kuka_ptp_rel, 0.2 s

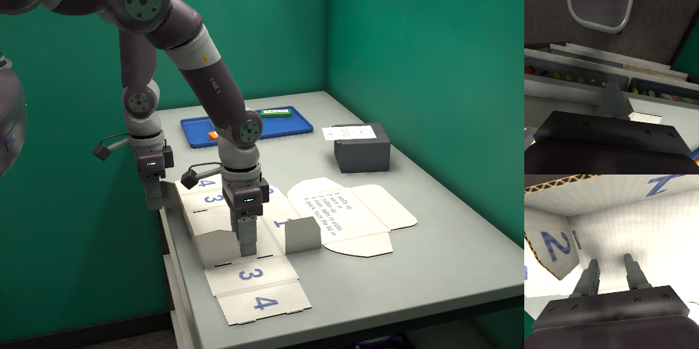R joints -18 58 37 57 0 28 16, 481 -54 15, -1 0 -100, -3 100 0, 46. L joints -12 44 39 100 1 -3 13, 340 127 25, 0 0 -100, -3 100 0, 0. Torso joints 821. Base. Camera 291 -958 585, 22 88 -43, 96 -26 -4

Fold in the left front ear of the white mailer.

R: GRIP(45.9)
L: PTP_REL {A1 0.01, A2 0.08, A3 -0.02, A4 -0.09, A5 0.02, A6 0.03, A7 -0.03}
